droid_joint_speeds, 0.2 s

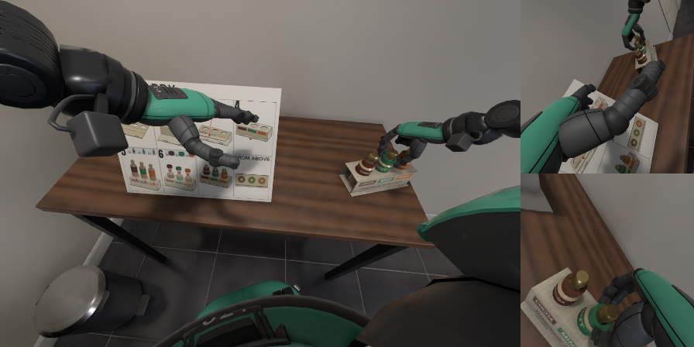R joints 51 120 -73 117 123 -25 -33, 348 -492 104, 2 1 -100, 98 22 2, 31, tips 15 22 125, 24 68 125, 6 67 126, -10 43 55, -22 42 51. L joints 83 47 -66 130 81 -63 15, 368 -14 240, 5 -12 -99, -38 91 -14, 82, tips 116 -44 45, 27 -143 97, 3 -139 116, -7 -127 114, -17 -39 55. Torso joints 263. Base. Camera 120 -23 488, 57 -20 -80, -29 -96 3

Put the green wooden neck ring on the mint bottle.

[0.00, 0.00, 0.00, 0.00, 0.00, 0.00, 0.00, 0.65, -0.001, -0.010, 0.001, 0.001, 0.011, 0.001, 0.000, 0.012, 0.001, 0.000, 0.000, 0.000, 0.000, 0.000, 0.000, 0.00, 0.00, 0.00, 0.00, 0.00, 0.00, 0.00, 0.15, 0.000, 0.000, 0.000, 0.000, 0.000, 0.000, 0.000, 0.000, 0.000, 0.000, 0.000, 0.000, 0.000, 0.000, 0.000, 0.000, 0.000, 0.000, 0.00]
